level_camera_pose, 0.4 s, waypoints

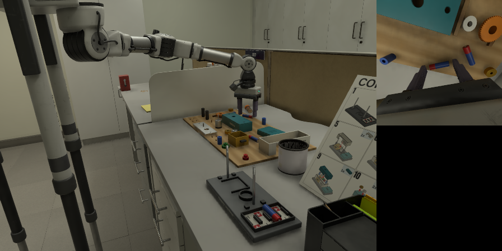R 245 351 1146, 0 100 0, -73 0 68, 64. Base. Camera 382, -2 32 95, 100 7 0
R561588536500600500427500568064 B500500500

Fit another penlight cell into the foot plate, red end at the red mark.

R561588537500600500427500568045
